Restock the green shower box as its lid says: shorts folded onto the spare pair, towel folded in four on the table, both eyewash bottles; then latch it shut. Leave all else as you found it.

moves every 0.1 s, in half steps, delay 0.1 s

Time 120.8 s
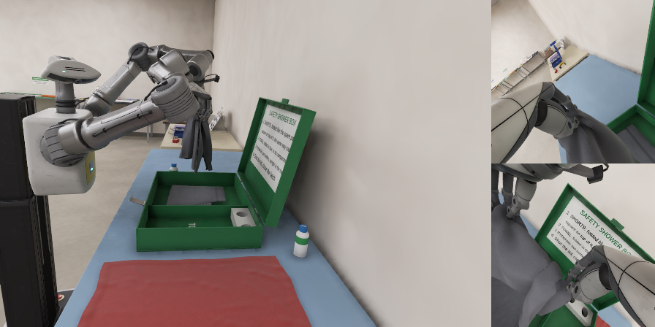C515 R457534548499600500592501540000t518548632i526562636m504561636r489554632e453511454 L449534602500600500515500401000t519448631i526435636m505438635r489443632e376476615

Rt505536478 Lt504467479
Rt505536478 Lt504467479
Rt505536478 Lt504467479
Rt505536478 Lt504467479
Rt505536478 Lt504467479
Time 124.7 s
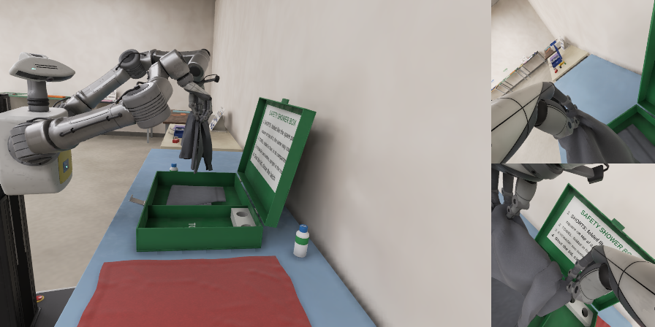C515 R457534548499600500592501540000t518548632i526562636m504561636r489554632e434516454 L449534602500600500515500401000t519448631i526435636m505438635r489443632e370485603

R496496500t505536478 Lt504467479
Rt505536478 Lt504467479
Rt505536478 Lt504467479
Rt505536478 Lt504467479
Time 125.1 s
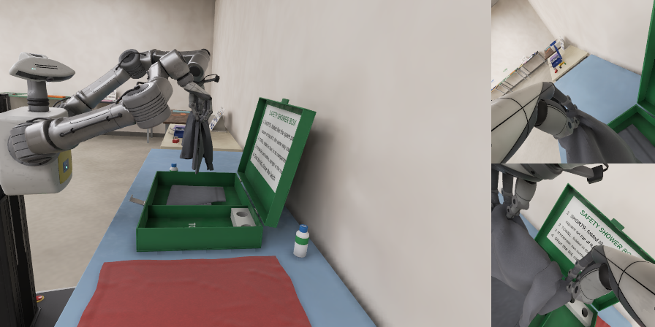C515 R457534548499600500592501540000t518548632i526562636m504561636r489554632e434516454 L449534602500600500515500401000t519448631i526435636m505438635r489443632e370485603

Rt505536478 Lt504467479
Rt505536478 Lt504467479
Rt505536478 Lt504467479
Rt505536478 Lt504467479
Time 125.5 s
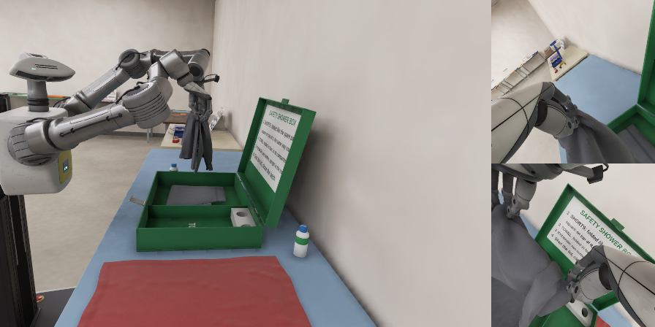C515 R457534548499600500592501540000t518548632i526562636m504561636r489554632e434516454 L449534602500600500515500401000t519448631i526435636m505438635r489443632e370485603

Rt505536478 Lt504467479
Rt505536478 Lt504467479
Rt505536478 Lt504467479
Rt505536478 Lt504467479
